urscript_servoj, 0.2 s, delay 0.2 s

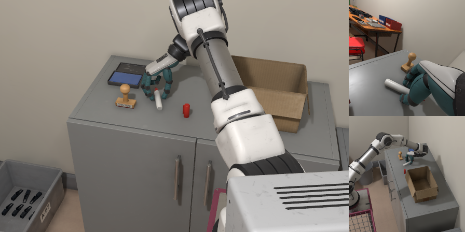R joints 57 61 -23 71 61 79 -116, 610 -655 817, -3 23 -97, 94 34 5, 25, tips 15 25 125, 24 65 125, 6 65 125, -10 40 66. Camera 339 425 1585, 15 -78 -61, -98 -21 3
servoj([1.0024, 1.0678, -0.3940, 1.2400, 1.0613, 1.3855, -2.0260])
rq_move(189)
set_thumb([0.015, 0.025, 0.125])
set_index([0.024, 0.065, 0.125])
set_middle([0.006, 0.065, 0.125])
set_ring([-0.010, 0.040, 0.066])

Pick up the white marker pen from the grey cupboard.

rq_move(254)
set_thumb([0.015, 0.033, 0.125])
set_index([0.024, 0.056, 0.126])
set_middle([0.006, 0.057, 0.126])
set_ring([-0.010, 0.040, 0.065])
